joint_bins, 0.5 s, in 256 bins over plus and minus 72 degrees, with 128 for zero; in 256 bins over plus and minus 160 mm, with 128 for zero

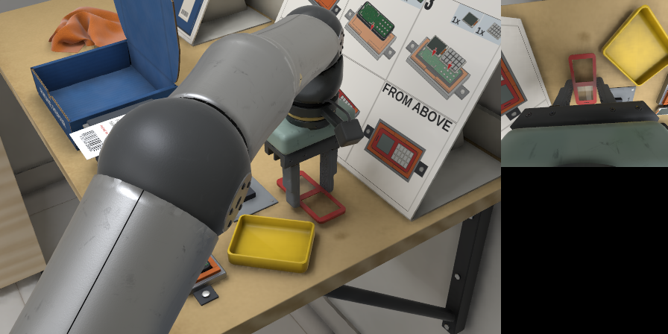R joints -23 52 20 58 -17 73 -48, 604 365 23, 0 0 -100, -100 0 0, 45. Torso joints 364. Camera 213 -173 571, 39 69 -61, 85 -52 -5

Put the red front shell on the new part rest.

128 128 128 129 128 126 128 74 128
